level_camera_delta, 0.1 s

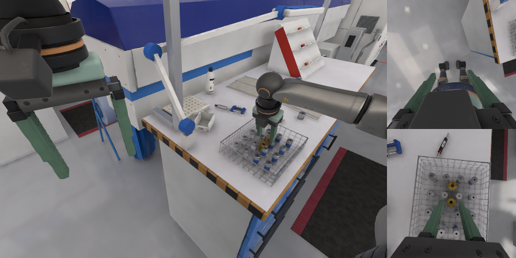R 255 419 507, 25 94 24, 69 0 -72, 37. L -138 196 189, 0 100 0, 89 0 46, 80. Camera 493, 0 61 79, 100 0 0

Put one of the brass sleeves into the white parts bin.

R500526500500500500500 L500500500
